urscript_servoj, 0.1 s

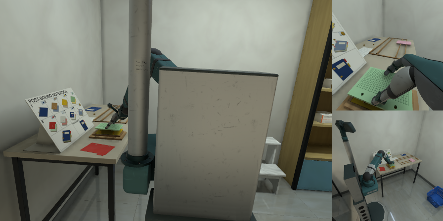R joints -38 57 87 -18 52, 616 475 69, 5 64 -77, 100 -2 5, 70, tips 16 1 126, 21 74 125, 4 99 126. Torso joints 637. Base. Camera -542 84 477, 97 4 -25, 5 -100 6
servoj([-0.6585, 0.9881, 1.5130, -0.3099, 0.8993])
rq_move(68)
set_thumb([0.016, 0.001, 0.126])
set_index([0.021, 0.074, 0.125])
set_middle([0.004, 0.099, 0.126])
set_torso([0.637])
set_base([0.000, 0.000, 0.0000])

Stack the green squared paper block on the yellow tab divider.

servoj([-0.6589, 0.9932, 1.5105, -0.3125, 0.8996])
rq_move(108)
set_thumb([0.015, 0.009, 0.127])
set_middle([0.005, 0.091, 0.126])
set_base([0.000, 0.000, -0.0002])
